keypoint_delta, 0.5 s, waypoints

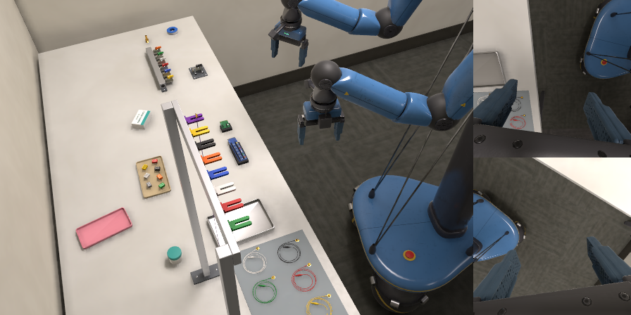R 117 963 1311, -4 100 -1, -85 -3 53, 94. L 177 964 926, -1 100 0, 99 1 11, 94. Base. Camera 1224, -5 75 66, 100 6 0

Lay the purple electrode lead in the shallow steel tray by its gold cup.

R500500498500499500500499500 L500500498500501500500501500 B497493500
